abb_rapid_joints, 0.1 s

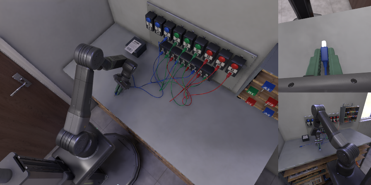R joints -17 61 78 17 84 15, 440 120 39, -69 9 -72, 12 99 1, 13. Torso joints 530. Base. Camera 230 -451 1145, 25 37 -90, 66 -74 -12
MoveAbsJ [-17.3,60.6,77.7,16.8,83.6,15.4], vmax, fine, tool0;
g_MoveTo 12.9;
Set_torso [529.7];
Set_base [0.0,0.0,0.0];

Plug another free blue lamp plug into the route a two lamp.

MoveAbsJ [-20.2,57.6,78.8,11.1,83.8,8.7], vmax, fine, tool0;
g_MoveTo 0.0;
